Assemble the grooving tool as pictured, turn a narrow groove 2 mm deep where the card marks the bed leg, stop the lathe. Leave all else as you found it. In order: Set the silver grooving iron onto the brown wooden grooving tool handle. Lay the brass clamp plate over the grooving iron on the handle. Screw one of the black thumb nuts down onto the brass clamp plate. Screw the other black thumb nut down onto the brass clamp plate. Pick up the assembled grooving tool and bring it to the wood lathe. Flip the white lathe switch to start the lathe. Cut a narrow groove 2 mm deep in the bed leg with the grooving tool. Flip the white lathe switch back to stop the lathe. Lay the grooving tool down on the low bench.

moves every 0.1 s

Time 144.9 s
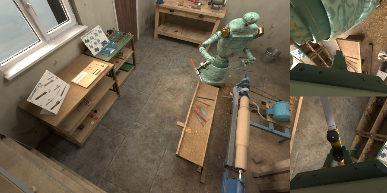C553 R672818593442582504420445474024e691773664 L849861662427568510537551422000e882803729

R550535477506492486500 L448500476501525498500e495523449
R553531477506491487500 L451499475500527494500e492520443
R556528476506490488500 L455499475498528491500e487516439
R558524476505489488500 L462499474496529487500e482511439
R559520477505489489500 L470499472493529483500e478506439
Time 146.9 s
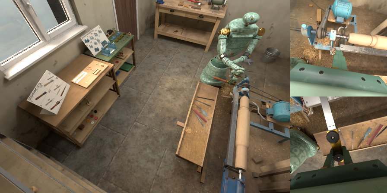C553 R781839559491600504456500410024e755781623 L823845597561571464449500414000e853798651

R500497501
hold
hold
hold
R500496501 L501499502
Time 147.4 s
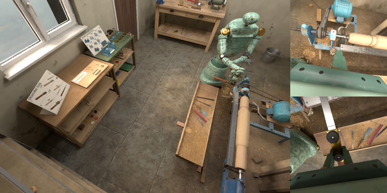C553 R781839559491600504456500410024e755781623 L823846597561571464449500414000e853798651

hold
R500496501
hold
hold
hold
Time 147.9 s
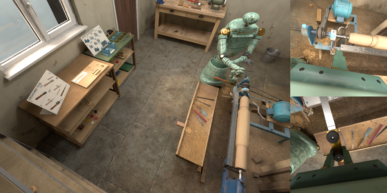C553 R781839559492600504456500410024e755781623 L823846597561571464449500414000e854798651

hold
R500498501 L500501501
R500502501e499506500 L500505501e501505498
R500508501501500500500e499515499 L500510501e501512498
R500514500e499523499 L500516501e501520499
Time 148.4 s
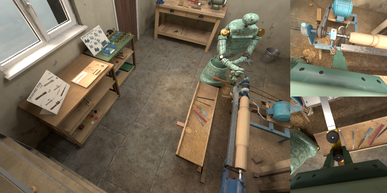C553 R781842560492600504456500410024e755784623 L823849597561571464449500414000e854801650

R500518500e499528498 L500520501e501525499
R500522501e499531498 L500523501500500500500e501527499
R500526501e499531498 L500527501e501526498
R500523500e499529498 L500525500e500526498
R501519500501500501500e499529497 L501521500e501526499
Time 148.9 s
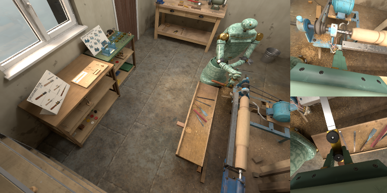C553 R781856559492600505456501410024e754800623 L823863597561571465449501414000e854814649

R501519501e498529497 L500521501e501527500
R500520501e498530498 L500523501e500527500
R499518500e498530498 L500521501e500527501
R500518500e498529498 L500520501e500527501
R500519501e498529498 L501520501e500526500
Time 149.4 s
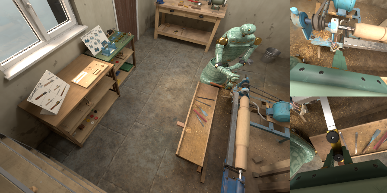C553 R781868560492600505456501410024e753817621 L823874598560571465449501414000e855829649

R500518501e498528498 L501520501e500526500
R501517500e498527497 L500519501e499525501
R501517500e498527497 L500520501e499525501
R500518500e498528497 L500520500e498525502
R500518500e498528497 L501520500e498526503
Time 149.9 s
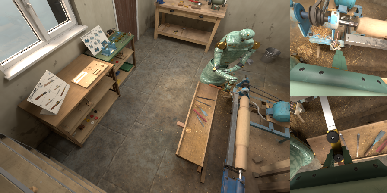C553 R781879560492600505456501410024e751832620 L823886597560571465449501414000e855843650

R500518500e497527497 L500520501e498526504
R500517500e497527497 L500520501e497525504
R500517500e496526496 L500520500e497524504
R500516500e495525496 L500518500e498524503
R500515500500500501500e494524495 L500517501e499524502
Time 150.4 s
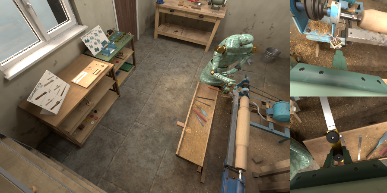C553 R781890560492600505456501410024e749846619 L823896597560571465449501414000e854856652

R500513500e492523494 L500515501e499524501
R500509500e490519492 L501512500e498521502
R500504499500500500500e490510493 L501506499499500499500e499513501
R500498499e492500495
R500496500500500501500e496497498
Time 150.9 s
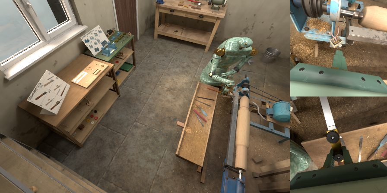C553 R781893559492600504456500410024e744854615 L823901597561571464449500414000e853865653

Re498498499
hold
hold
hold
hold
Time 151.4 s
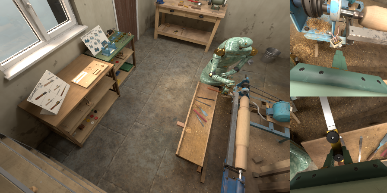C553 R781893559492600504456500410024e744854615 L823901597561571464449500414000e853865653

hold
hold
hold
hold
hold
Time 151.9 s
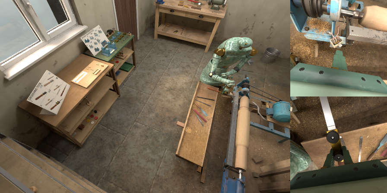C553 R781894559492600504456500410024e744854615 L823901597561571464449500414000e853865653

hold
hold
hold
hold
hold
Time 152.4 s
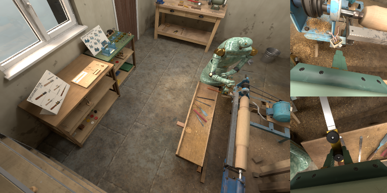C553 R781894559492600504456500410024e744854615 L823901597561571464449500414000e853865653

hold
hold
hold
hold
hold
